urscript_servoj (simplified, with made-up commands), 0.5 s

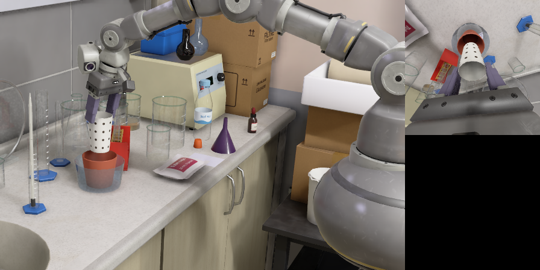R joints -13 68 4 49 -10 48 20, 737 169 197, 28 0 -96, 0 100 0, 57. Torso joints 320. Camera -448 1201 695, 60 -73 -33, -76 -65 6
servoj([-0.2290, 1.1790, 0.0657, 0.8623, -0.1680, 0.8349, 0.3409])
rq_move(100)
set_torso([0.320])

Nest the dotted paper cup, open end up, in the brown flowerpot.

servoj([-0.2391, 1.3199, 0.0493, 0.8042, -0.1736, 0.7513, 0.3544])
rq_move(104)
